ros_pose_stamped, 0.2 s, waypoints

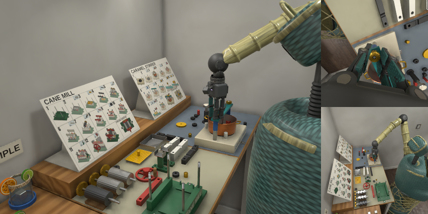R 538 -121 177, 0 0 -100, 98 -20 -1, 24. Base. Camera -284 712 632, 79 -51 -34, -55 -83 -3
pose: {position: {x: 0.5379, y: -0.1209, z: 0.1771}, orientation: {x: -0.774, y: -0.634, z: 0.001, w: 0.003}}
gripper: {position: 0.0240}
base: {forward: 0.0000, left: 0.0000, turn_left: 0.000}

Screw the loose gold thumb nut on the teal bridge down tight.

pose: {position: {x: 0.5380, y: -0.1213, z: 0.1769}, orientation: {x: -0.772, y: -0.636, z: 0.000, w: -0.001}}
gripper: {position: 0.0351}
base: {forward: 0.0000, left: 0.0000, turn_left: -0.001}
